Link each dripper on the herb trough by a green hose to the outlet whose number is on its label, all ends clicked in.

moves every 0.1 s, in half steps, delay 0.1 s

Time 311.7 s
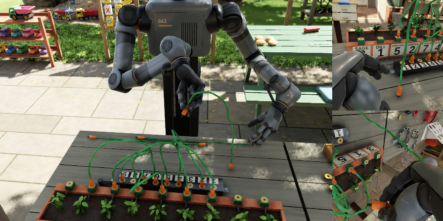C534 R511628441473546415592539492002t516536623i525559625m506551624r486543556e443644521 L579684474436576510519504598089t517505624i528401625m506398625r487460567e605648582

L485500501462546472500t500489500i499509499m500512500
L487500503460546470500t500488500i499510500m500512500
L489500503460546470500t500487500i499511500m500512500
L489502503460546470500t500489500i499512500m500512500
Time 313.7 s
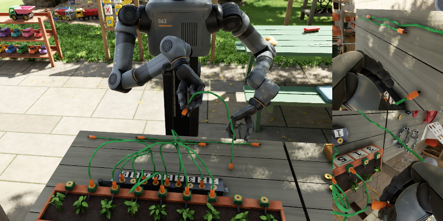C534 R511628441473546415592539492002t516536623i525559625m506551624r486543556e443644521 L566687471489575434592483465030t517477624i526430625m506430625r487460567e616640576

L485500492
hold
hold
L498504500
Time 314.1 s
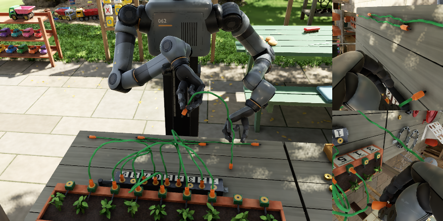C534 R511628441473546415592539492002t516536623i525559625m506551624r486543556e443644522 L563687469489575434592482465030t517477624i526430625m506430625r487460567e614642574

L494524490505498505500
L490548481511496513500
L488562474515496516500
L488564472513496515500
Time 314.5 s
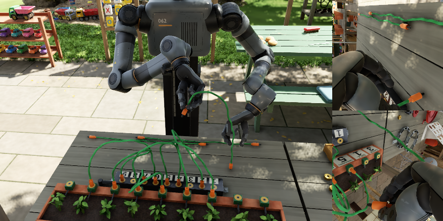C534 R511628441473546415592539492002t516536623i525559625m506551624r486543556e443644522 L562692467487577437593488466030t517477624i526430625m506430625r487460567e613644571

L488558472509498513500
L489546477508498510500
L490530483
L495516488
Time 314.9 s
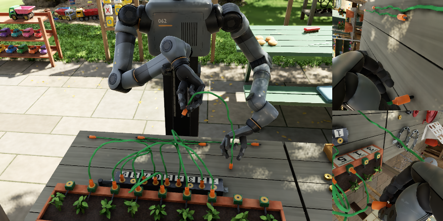C534 R511628441473546415592539492002t516536623i525559625m506551624r486543556e443644522 L559705462481580443595500467030t517477624i526430625m506430625r487460567e609649563

L499506494
hold
L500500500
hold
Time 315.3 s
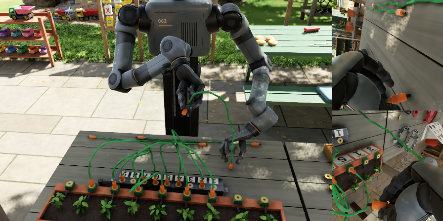C534 R511628441473546415592539492002t516536623i525559625m506551624r486543556e443644522 L558707460480580444595500468030t517477624i526430625m506430625r487460567e608649561

hold
L498506493
L497514489498500500500t500497500i500503500m500503500
L497514489t500494500i500505500m500505500
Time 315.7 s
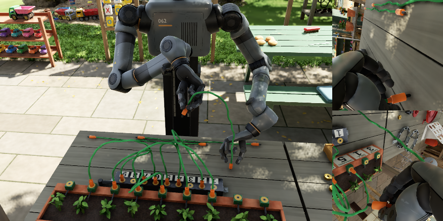C534 R511628441473546415592539492002t516536623i525559625m506551624r486543556e443644522 L558708459480580443595500468030t517477624i526430625m506430625r487460567e607650560

L498508491i500505500m500505500
Lt500495500i499505500m500505500
Lt500496500i499505500m500505500
Lt500496500i499505500m500505500
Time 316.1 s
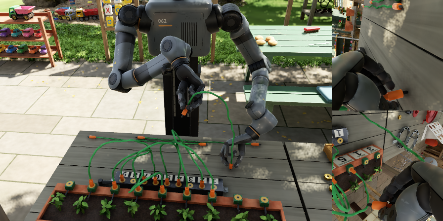C534 R511628441473546415592539492002t516536623i525559625m506551624r486543556e443644522 L558710457480580443595500468019t517471624i525435625m506436625r487460567e606650558

L500500500t500496500i499506500m500505500
Lt500495500i499506500m500505500
Lt500497500i500501500m500506500
Lt500500499m500506499
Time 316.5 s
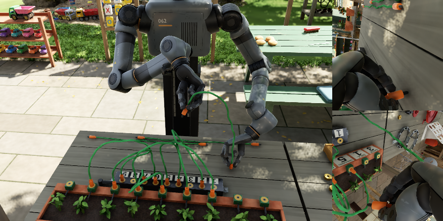C534 R511628441473546415592539492002t516536623i525559625m506551624r486543556e443644522 L558710457480580443595500468009t517467624i525441625m506442625r487460567e606650558

Lt500494498i500505498m500502498r500500499
Lt501484495i499510497m500505497r500500497
Lt502478493i499512496m500507496
Lm500508496r500500497
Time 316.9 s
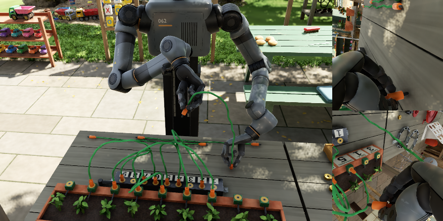C534 R511628441473546415592539492002t516536623i525559625m506551624r486543556e443644522 L558710457481580443595500468007t516466624i524442625m506444624r487460566e606650558

Lr500500497
Li499511496r500500497
R502506500500500498500 L500496500t503480493i499512496m500509496r500500497
R512536503504498493500 L500474498498500501500r500500497
